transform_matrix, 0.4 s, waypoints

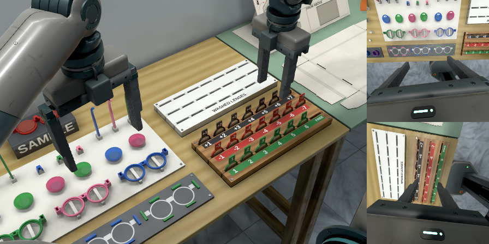R 484 -199 151, 0 0 -100, -99 11 0, 64. L 511 247 264, 0 0 -100, 0 -100 0, 128. Base. Camera 49 437 771, 56 -45 -70, -66 -75 -5
right matrix: -0.114 -0.993 -0.002 0.484 -0.993 0.114 0.001 -0.199 -0.001 0.002 -1.000 0.151; gripper: 0.064
left matrix: 1.000 0.001 -0.002 0.511 0.001 -1.000 0.001 0.247 -0.002 -0.001 -1.000 0.264; gripper: 0.128
base: 0.000 0.000 0.000

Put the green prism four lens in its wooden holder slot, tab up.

right matrix: -0.113 -0.994 0.001 0.540 -0.994 0.113 0.000 -0.222 0.000 -0.001 -1.000 0.187
left matrix: 1.000 0.001 -0.002 0.511 0.001 -1.000 0.000 0.247 -0.002 0.000 -1.000 0.263
